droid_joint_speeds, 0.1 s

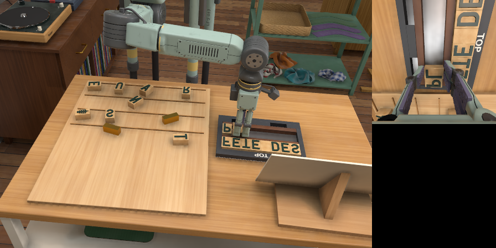R joints -6 107 -92 93 -71 88 -4, 530 430 46, -5 -2 -100, 97 22 -5, 44. Torso joints 618. Base. Camera 1369 521 728, -73 -23 -64, -33 94 3

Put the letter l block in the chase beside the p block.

[0.01, 0.02, -0.04, 0.07, -0.04, -0.01, 0.04, 0.68, 0.000, 0.000, 0.000, 0.00]
